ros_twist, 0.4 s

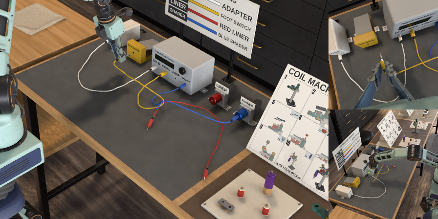R 618 149 84, 29 -2 -96, -6 -100 0, 13. Base. Camera -510 -1113 1175, 58 53 -62, 70 -72 5

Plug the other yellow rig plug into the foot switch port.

twist: {linear: {x: 0.088, y: 0.106, z: -0.073}, angular: {x: 0.00, y: -0.01, z: 0.05}}
gripper: {position: 0.006}
cmd_vel: {linear: {x: 0.000, y: 0.000}, angular: {z: 0.000}}
